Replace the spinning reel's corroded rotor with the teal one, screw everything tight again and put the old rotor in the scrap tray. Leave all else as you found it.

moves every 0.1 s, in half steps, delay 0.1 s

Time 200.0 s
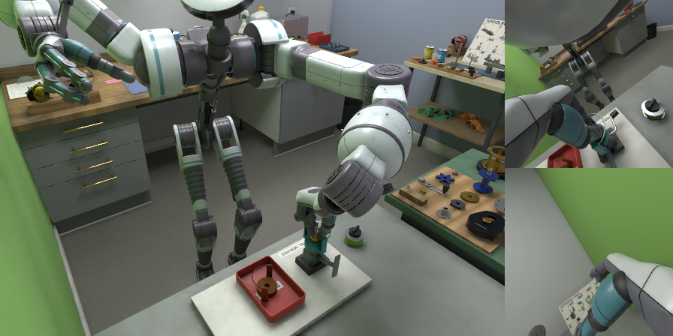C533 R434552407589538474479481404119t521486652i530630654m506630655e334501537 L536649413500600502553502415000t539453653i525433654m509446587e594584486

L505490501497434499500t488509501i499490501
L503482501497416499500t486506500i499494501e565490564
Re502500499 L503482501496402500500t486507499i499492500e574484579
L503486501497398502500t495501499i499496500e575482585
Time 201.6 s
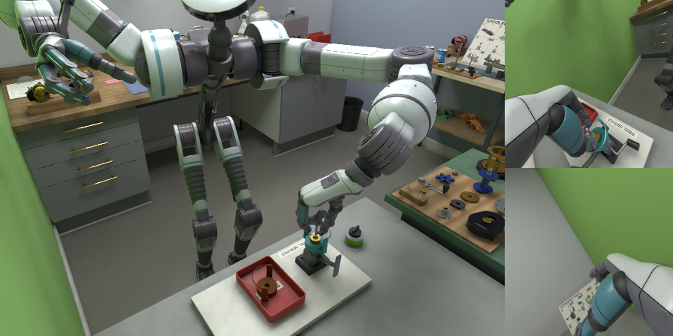C533 R434552407589538474479481404119t521486652i530630654m506630655e334501537 L537644413500600500600500509007t521462653i523422655m509446593e616578510

hold
L501496502500492500500t500501500i500499500
L501488502500482500500t500502500i500498500
L501476502500468500500t500503500i500497500
L501468502500456500500
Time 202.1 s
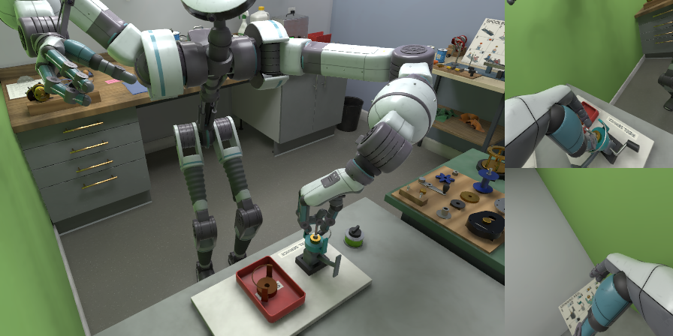C533 R434552407589538474479482404119t521486652i530630654m506630655e334501537 L538642413500600500598500518009t521463653i523421655m509446593e617576513

Re501498502 L509462506498444501500t500505500i499495500e525450553
L517464513495434503500t500502500i499498500e528438565
L527472521491434505500t500504500i499496500e532442579
L533484527490436506500t500506500i499494500
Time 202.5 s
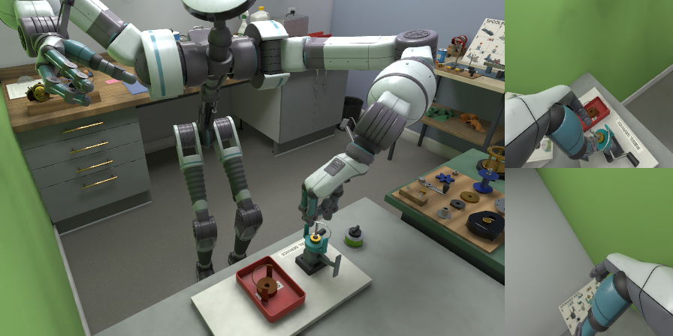C533 R434552407589538474479482404119t521486652i530630654m506630655e334501537 L540635414499600498581502558015t521467653i523417655m509446593e623564526

L538492528488438507500t500503500i499497500
L540498532488444507500t500505500i499495500
L541502533488448507500t500507501i499494500e529514574
L540506534489444509500t500510501i499491500e537566571
